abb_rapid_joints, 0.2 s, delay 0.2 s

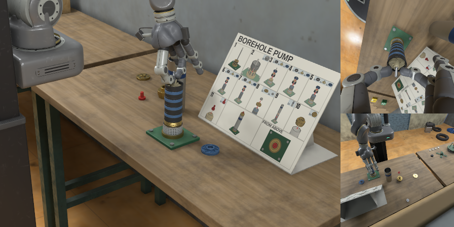R joints -12 15 -37 140 -2 22 -57, 396 -184 190, 9 -19 -98, 91 42 0, 17, tips 0 -24 158, 30 100 175, 0 16 160, -30 99 175. Torso joints 794. Base. Camera -523 -1358 806, 55 71 -44, 80 -60 2
MoveAbsJ [-12.3,15.0,-37.3,139.9,-2.0,22.2,-56.9], vmax, fine, tool0;
g_MoveTo 16.6;
Set_thumb [0.0,-23.8,157.6];
Set_index [30.3,99.5,174.8];
Set_middle [0.0,16.1,159.7];
Set_ring [-30.3,98.9,175.3];
Set_torso [794.0];
Set_base [0.0,0.0,0.0];

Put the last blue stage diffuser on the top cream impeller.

MoveAbsJ [-10.8,16.1,-40.4,134.5,-1.5,31.1,-52.7], vmax, fine, tool0;
g_MoveTo 40.5;
Set_thumb [0.0,-33.1,158.2];
Set_index [30.3,122.7,159.0];
Set_middle [0.0,30.2,159.9];
Set_ring [-30.3,118.3,162.7];
Set_base [-0.1,0.0,0.0];
